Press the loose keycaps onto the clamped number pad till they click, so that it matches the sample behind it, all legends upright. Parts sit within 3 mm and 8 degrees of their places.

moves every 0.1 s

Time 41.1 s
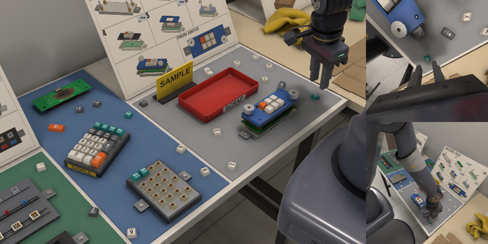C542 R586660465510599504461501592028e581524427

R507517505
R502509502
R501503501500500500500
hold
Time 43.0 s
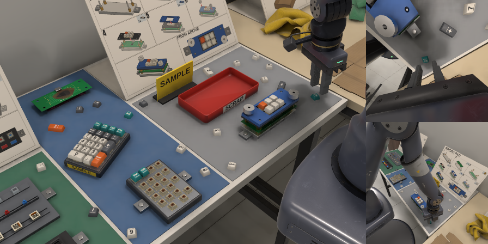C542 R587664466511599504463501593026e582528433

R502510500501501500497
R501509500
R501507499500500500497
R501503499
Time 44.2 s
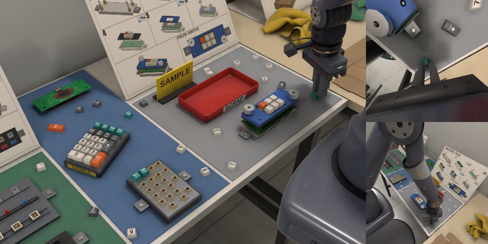C542 R588667465511599504464500593015e582530435

R493474495500496500500
R481466488500490500500
R469464481500484500500
R457472474500477500500
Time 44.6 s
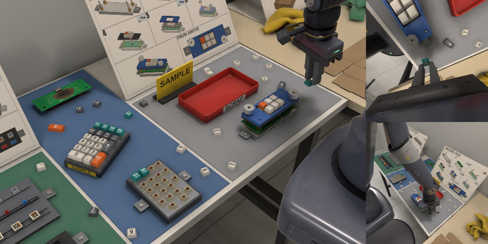C542 R577652459511599507447500585015e578520421

R450481470500473501500
R445489467499471501500
R444496467499471500500
R444500467499471500500
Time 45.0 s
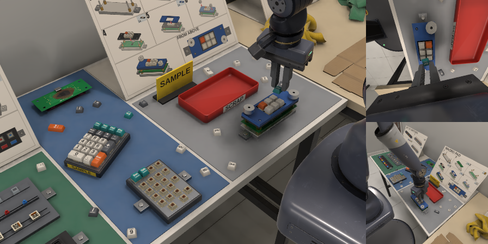C542 R554648445508599511416501555015e568515408

R445501467499471501500
R444500466499470501500
R443500465499470501500
R443501465499471501500
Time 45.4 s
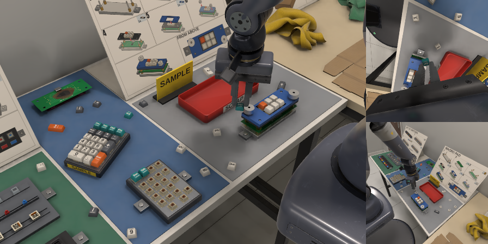C542 R529648431503599513401501513015e557515400

R444501466499471501500
R443501465499470501500
R443500465499470501500
R443501465500470501500
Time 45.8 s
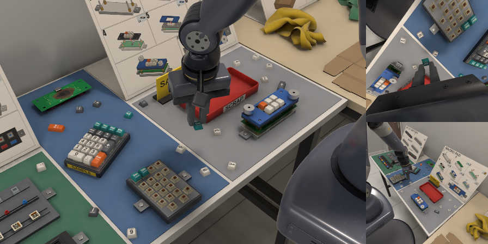C542 R504648415497599512405501469015e547517392

R446501467500472501500
R452501470499475501500
R461503475499479500500
R472510482499485500500
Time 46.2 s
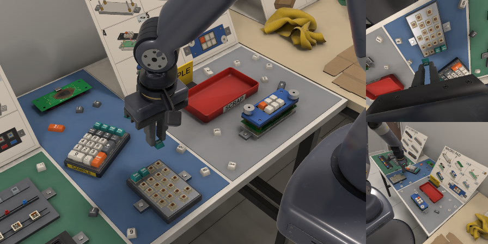C542 R485649403493599510421501438015e537522386

R483516490499491501500
R492520496
R498521498
R501514500
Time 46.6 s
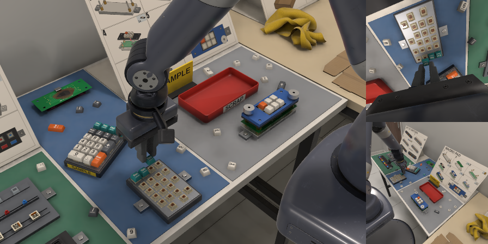C542 R481658401492599509425500434015e529527386

R501507501
hold
hold
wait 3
R502499501
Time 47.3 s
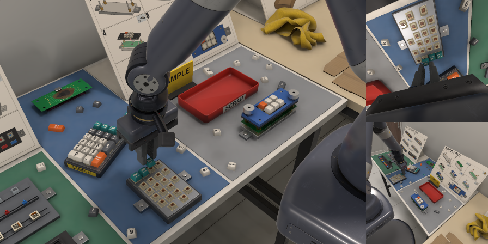C542 R481659401492599509425500434015e528528386

hold
hold
hold
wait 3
R501502500500499500500
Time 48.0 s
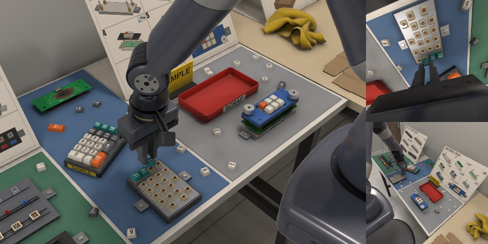C542 R482659401492599509425500434015e528528386

R501504500
R501505500500499500500
R501504500
R501503500
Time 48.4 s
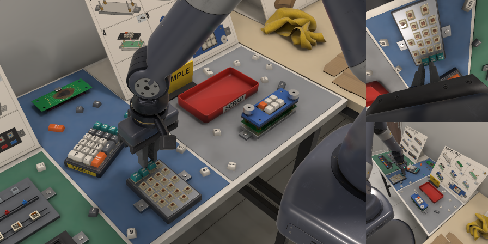C542 R482661401492599509426500433015e526529387

R501502500
hold
hold
R501500500500500500510
hold
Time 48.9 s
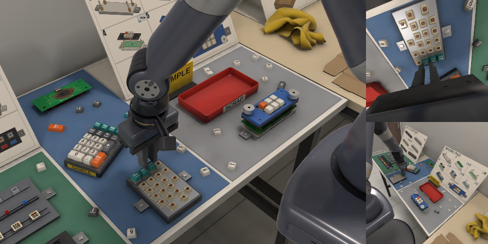C542 R482662401492599509426500433015e526530387

hold
hold
R501499500
R501496501499500497500
R503493501497500494500
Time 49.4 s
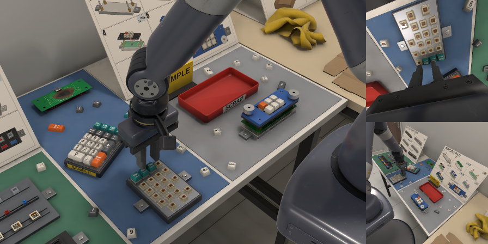C542 R482661401494599508426501433025e526530387

R510495502495500493500
R516499503495500494500
R513504502497500496500
R506508501
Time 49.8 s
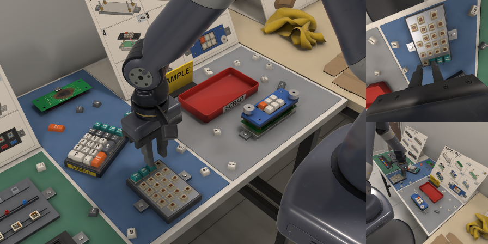C542 R486661402502600502426503433025e527530389

R501510500
R501509500
R501509501
hold
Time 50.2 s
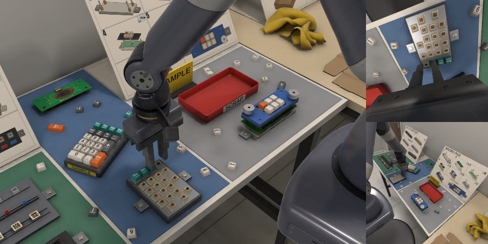C542 R486662402502600502426502433024e526531390

R501509500
hold
R501508500501500499504
R501502501
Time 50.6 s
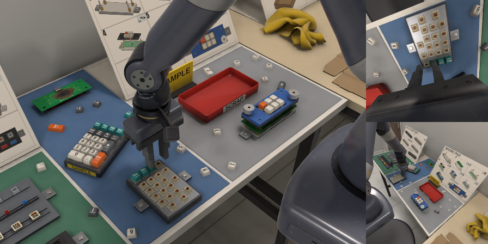C542 R487662402502600502426502433027e526531390

R500496500
R498494503
R497493508501498500500
R492490521501495501500
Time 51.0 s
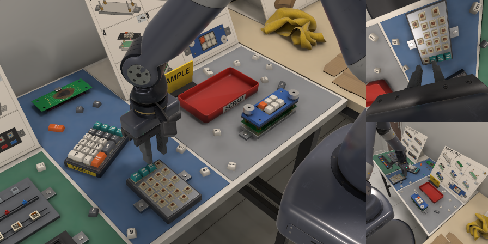C542 R485660405502600503428504431028e527530390

R486488534501492503500
R479491546502489504500
R476495553502487504500
R475497557502486504500
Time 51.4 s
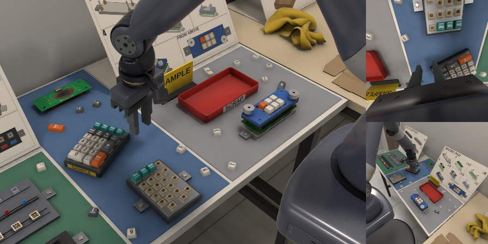C542 R476656425496600505440501420028e527532398

R476499557502487504500
R479504550501489504500
R482509541501490504500
R488514528501493503500
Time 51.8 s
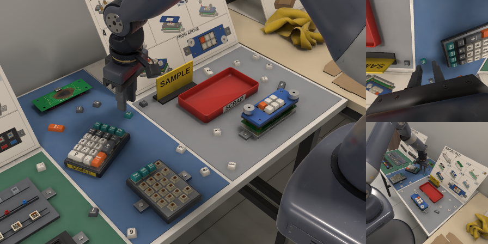C542 R467659446490599505454500411028e524541410

R493516517501496502500
R498511507
R500506502
hold
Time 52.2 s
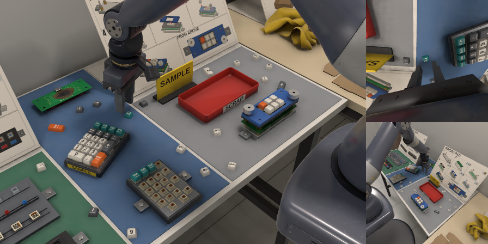C542 R465663449489599505456500410028e522545413

R501500500
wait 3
R501504500500500500497
R501508500500501500500
R501509501500501500497
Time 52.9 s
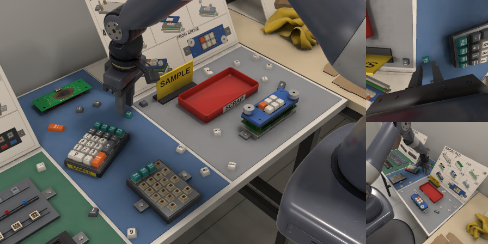C542 R465665449489599505456500410025e521547414

R500508501500501500500
R500506500500501500497
R501503499
R501501500500500500497
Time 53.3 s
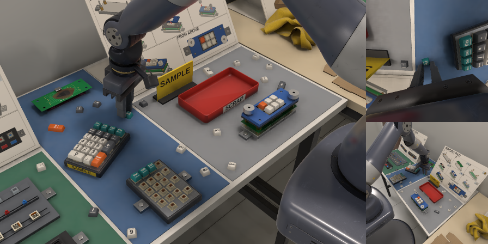C542 R465668449489599506455500411019e520549415

hold
R501499500500500500497
hold
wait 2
R501496500500500501496
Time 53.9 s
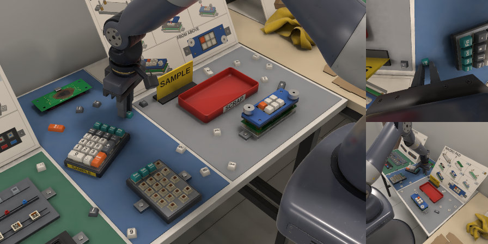C542 R465668449490599505455500411015e520549415

R502492499
R503483498500502500500
R504477495500507500500
R507475488500516500500
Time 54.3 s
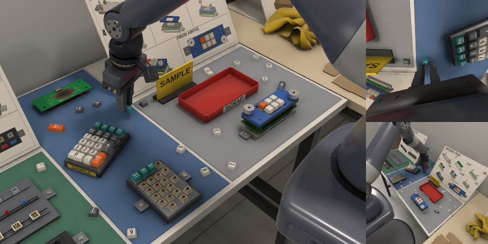C542 R466662448489599506451500413015e523544413

R511479480500526500500
R515486473500535500500
R518494469500541500500
R520498466500544500500
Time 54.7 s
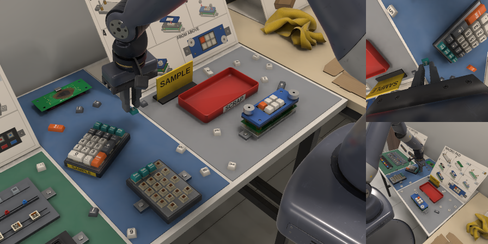C542 R472656437493599510415500447015e526536404

R520499464500545500500
R521499464500546500500
R520499465500545500500
R520499464500545500500
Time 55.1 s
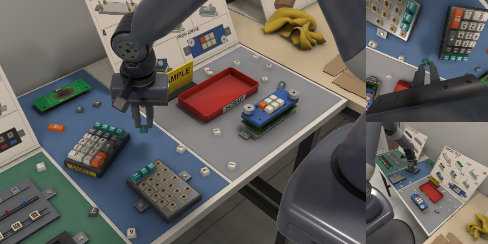C542 R480656422501599513401500512015e527531396

R520499464500544500500
R518499467500539500500
R514500473499532500500
R510501481499524500500
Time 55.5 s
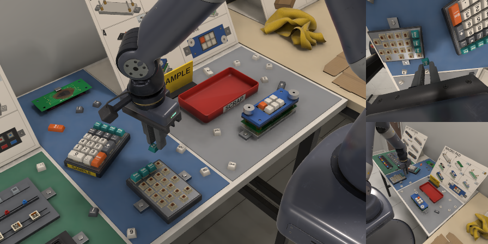C542 R487656407508599510423500564015e528528389

R507501488500515500500
R504504494500507500500
R502507498
R501506500
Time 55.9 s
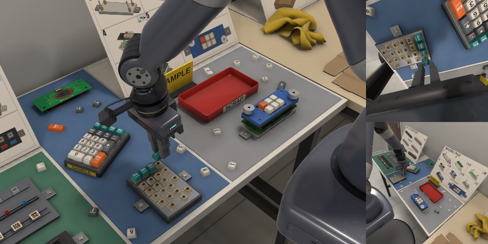C542 R489658404510599508433500575015e527529388

R501503500500500501500
hold
hold
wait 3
R501503501500501500500
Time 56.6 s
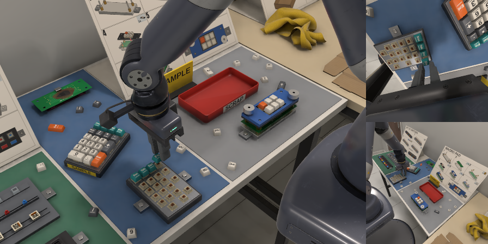C542 R489659404509599508433500575015e527529388

R502506501500503500500
R502506501
R501504500
R501503500
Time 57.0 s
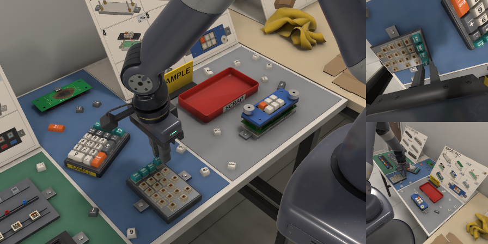C542 R489661404509599508435500576015e525531389

R501502500
hold
hold
hold
R501499500500500500510
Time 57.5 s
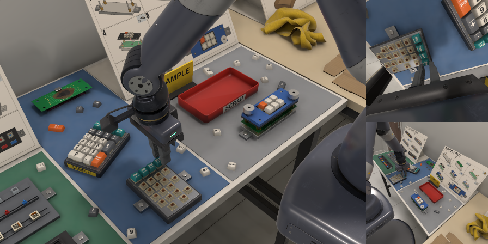C542 R489662404509599508435500576015e525531389

R501499500500500500509
hold
hold
R501497501499500502500
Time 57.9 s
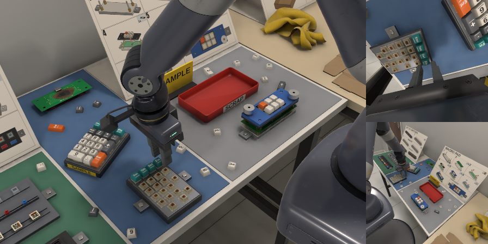C542 R489662404509599508435500576024e525531389

R500493501498500505500
R495492502497500507500
R487496504496500507500
R487502505497500506500
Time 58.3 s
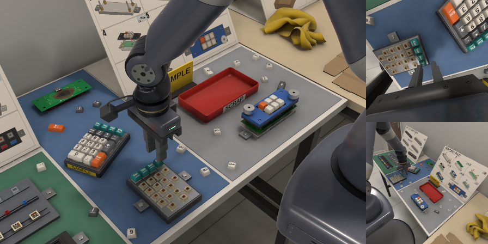C542 R485660405499600503436497576024e528529390

R494507503
R499508500
R501509499
R501509500
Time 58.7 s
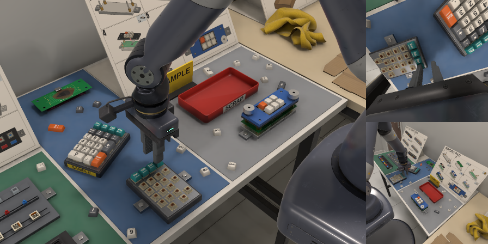C542 R484662406498600503435496576024e526531391

R501510500
hold
hold
R501502500500500500504
R501496500
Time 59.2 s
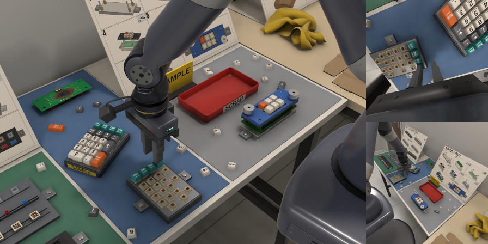C542 R484662406498600502435497576027e526531392

R499494501501501501500
R495492506501502501500
R486490517501506499500
R475488528501511498500
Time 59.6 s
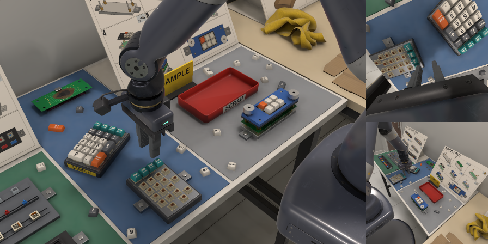C542 R481659409499600503439497579028e527531392

R466491537501515497500
R461495543501518497500
R458498546501519497500
R458499545501518497500
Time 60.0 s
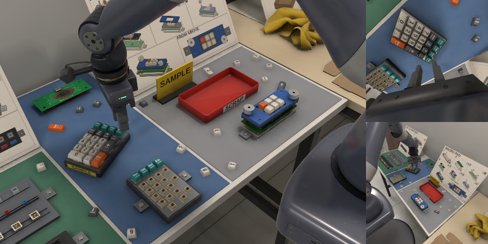C542 R464656427505600504461498592028e519541401

R459500544501518497500
R460500543501517497500
R464503538500515498500
R470507532500513499500
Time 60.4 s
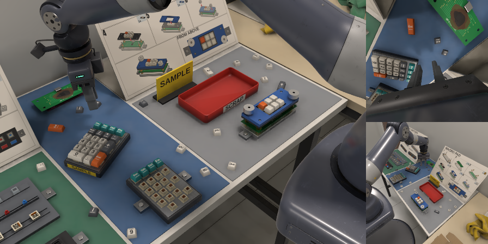C542 R447656445511599502485500599028e509563410

R477512525500510499500
R485515516501507500500
R492513508
R497507503500501501500
